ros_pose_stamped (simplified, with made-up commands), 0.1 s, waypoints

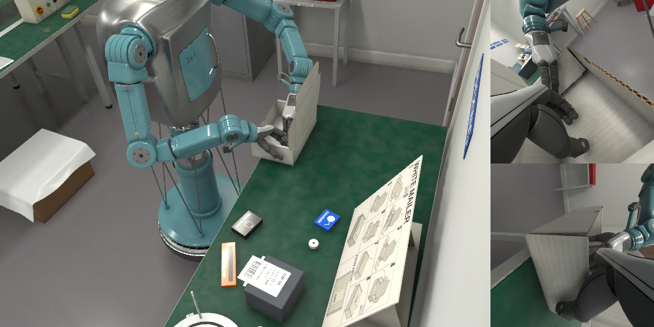R 461 -97 838, 70 -1 -71, 1 100 0, 35, tips 15 22 125, 21 74 125, 4 71 125. L 446 38 818, 7 0 -100, -3 100 -1, 36, tips 15 -21 125, 21 -73 125, 4 -72 126. Base. Camera 907 -1127 1880, -36 62 -69, 91 41 -10
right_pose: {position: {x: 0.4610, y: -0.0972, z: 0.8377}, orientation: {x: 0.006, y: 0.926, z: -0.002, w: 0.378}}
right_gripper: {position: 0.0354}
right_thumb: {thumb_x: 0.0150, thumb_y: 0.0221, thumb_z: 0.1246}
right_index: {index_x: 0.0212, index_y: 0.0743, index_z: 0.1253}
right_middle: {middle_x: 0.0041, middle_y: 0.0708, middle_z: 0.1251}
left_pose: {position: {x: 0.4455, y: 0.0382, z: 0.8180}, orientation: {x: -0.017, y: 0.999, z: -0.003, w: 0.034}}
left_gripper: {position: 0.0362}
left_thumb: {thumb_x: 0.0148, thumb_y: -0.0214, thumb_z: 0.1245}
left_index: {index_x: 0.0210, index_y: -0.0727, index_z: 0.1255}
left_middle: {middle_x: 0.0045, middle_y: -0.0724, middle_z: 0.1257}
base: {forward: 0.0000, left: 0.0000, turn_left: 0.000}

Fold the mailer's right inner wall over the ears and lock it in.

right_pose: {position: {x: 0.4624, y: -0.1012, z: 0.8348}, orientation: {x: 0.006, y: 0.926, z: -0.003, w: 0.377}}
right_gripper: {position: 0.0346}
right_thumb: {thumb_x: 0.0150, thumb_y: 0.0206, thumb_z: 0.1245}
right_index: {index_x: 0.0209, index_y: 0.0737, index_z: 0.1252}
right_middle: {middle_x: 0.0041, middle_y: 0.0659, middle_z: 0.1250}
left_pose: {position: {x: 0.4442, y: 0.0404, z: 0.8089}, orientation: {x: -0.017, y: 0.999, z: 0.002, w: 0.034}}
left_gripper: {position: 0.0347}
left_thumb: {thumb_x: 0.0152, thumb_y: -0.0231, thumb_z: 0.1242}
left_index: {index_x: 0.0210, index_y: -0.0737, index_z: 0.1260}
base: {forward: 0.0000, left: 0.0004, turn_left: 0.000}
